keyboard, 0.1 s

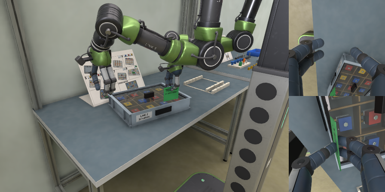R 142 359 908, -6 99 13, -42 -14 90, 0, tips 0 -6 144, 12 6 146, -12 6 146. L -146 251 622, 0 100 0, -69 0 73, 45, tips 0 32 146, 12 -30 146, -12 -30 147. Base. Camera 512, 0 41 91, 100 -1 0

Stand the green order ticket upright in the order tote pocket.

R> a8 s8 q1 L> x1
